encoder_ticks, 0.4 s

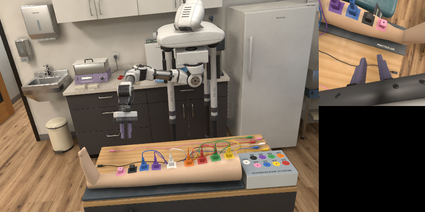R joints 86 104 -89 83 -78 64 -32, 764 -401 1057, 47 -5 -88, 44 -85 28, 25. Torso joints 664. Base. Camera 1872 -174 1712, -91 -4 -42, 0 100 -9
3022,3233,1031,2998,1161,2777,1684,25,664,0,0,2048

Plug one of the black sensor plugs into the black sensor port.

2923,3258,933,2864,1083,2882,1398,25,664,0,0,2048
